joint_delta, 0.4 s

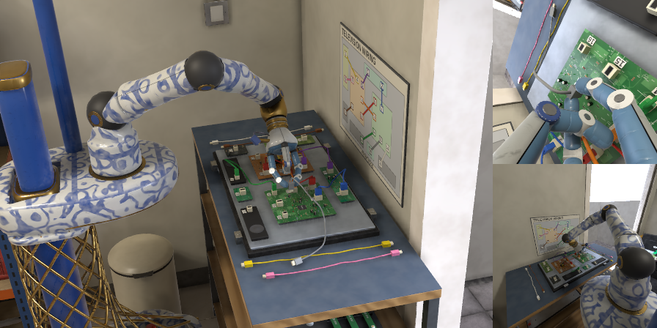R joints -139 -61 -123 106 -95 94 -32, 510 -185 101, -1 -74 -67, 2 67 -74, 20, tips 0 28 103, 12 3 149, -14 4 150. Torso joints 590. Base. Camera 105 -1732 1053, 16 86 -49, 97 -22 -6

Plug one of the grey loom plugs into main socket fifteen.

R507504502530504502526485t500500501i488498495m513497495 B500500500
